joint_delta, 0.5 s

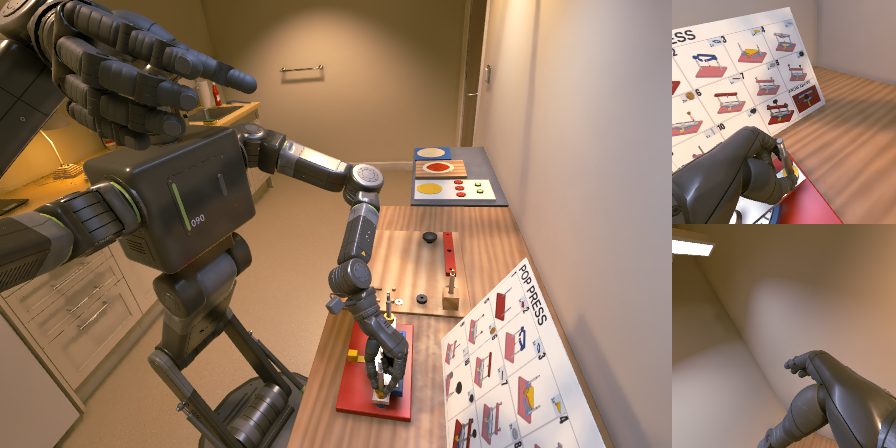R joints 115 54 -62 111 -132 96 -59, 487 -271 687, 85 35 -39, 45 -88 19, 96, tips 15 -12 123, 21 106 124, 4 106 125, -13 107 122, -28 104 102. L joints 66 20 -96 91 28 -52 103, 497 -50 69, 0 -43 -90, -100 -4 1, 1, tips 18 -36 124, 22 -60 125, 6 -43 73, -10 -40 65, -22 -40 58. Torso joints 383. Base. Camera 693 -460 716, -47 73 -50, 87 49 -10

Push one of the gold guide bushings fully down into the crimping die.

R501499500500500501500500 L526495502486600485449499t498498500i500501500m500500500r499500500l501501500 B500500500
